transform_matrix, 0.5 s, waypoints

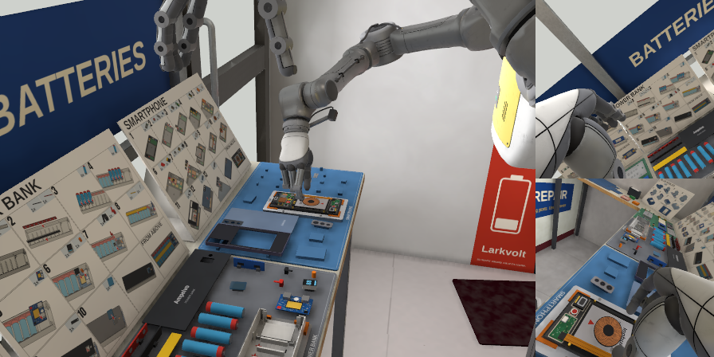R 517 -59 900, -18 2 -98, 3 100 1, 29, tips 15 20 123, 16 82 124, 7 47 80, -11 43 71. L 484 506 1346, 0 0 -100, -100 0 0, 104, tips 9 10 133, 25 -112 135, 6 -113 135, -11 -113 131. Base. Camera 299 1016 1464, 25 -87 -43, -96 -27 -1
right matrix: -0.984 0.032 -0.175 0.517 0.029 0.999 0.020 -0.059 0.176 0.015 -0.984 0.900; gripper: 0.029; thumb: 0.015 0.020 0.123; index: 0.016 0.082 0.124; middle: 0.007 0.047 0.080; ring: -0.011 0.043 0.071
left matrix: 0.000 -1.000 -0.002 0.484 -1.000 0.000 -0.002 0.506 0.002 0.002 -1.000 1.346; gripper: 0.104; thumb: 0.009 0.010 0.133; index: 0.025 -0.112 0.135; middle: 0.006 -0.113 0.135; ring: -0.011 -0.113 0.131
base: 0.000 0.000 0.000

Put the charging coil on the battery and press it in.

right matrix: -0.984 0.032 -0.175 0.512 0.029 0.999 0.020 -0.059 0.175 0.015 -0.984 0.898; gripper: 0.020; thumb: 0.016 0.027 0.123; index: 0.017 0.074 0.124; ring: -0.011 0.044 0.071
left matrix: 0.000 -1.000 -0.002 0.483 -1.000 0.000 -0.002 0.506 0.002 0.002 -1.000 1.346
